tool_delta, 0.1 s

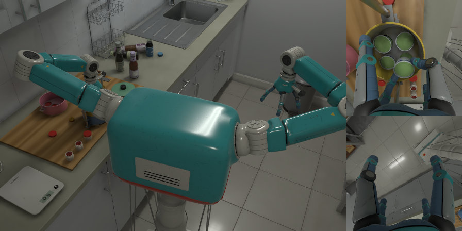R 459 867 1090, 1 100 0, -95 0 31, 126, tips 0 -73 123, 72 0 123, 0 72 123, -72 0 123. L -353 1023 1272, -1 100 3, 96 0 27, 37, tips 0 25 123, 85 0 118, 0 -25 123, -76 0 122. Base. Camera 1167, 1 66 75, 100 -2 0

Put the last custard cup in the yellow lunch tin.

R500500500i500500500r500500500 L497500515500500501485t500494497i500500500m500511496r500500500 B500500500
